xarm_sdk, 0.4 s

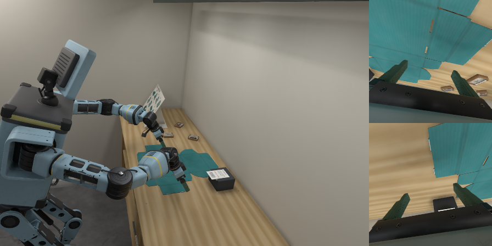R 691 -215 939, 47 0 -88, -1 100 -1, 110. L 687 203 942, 45 0 -89, -1 100 0, 110. Base. Camera 259 -1181 1754, 35 84 -41, 94 -34 10
right.set_servo_cartesian([690.8, -215.3, 938.6, -179.5, 27.8, -179.4])
right.set_gripper_position(850)
left.set_servo_cartesian([687.5, 203.5, 941.9, 180.0, 26.8, -179.5])
left.set_gripper_position(850)
base.move(0.0, 0.0, 0.0)

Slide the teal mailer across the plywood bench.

right.set_servo_cartesian([691.2, -216.1, 938.1, -179.5, 27.8, -179.4])
left.set_servo_cartesian([687.5, 203.1, 941.9, 180.0, 26.8, -179.5])
base.move(1.9, 51.8, -0.7)
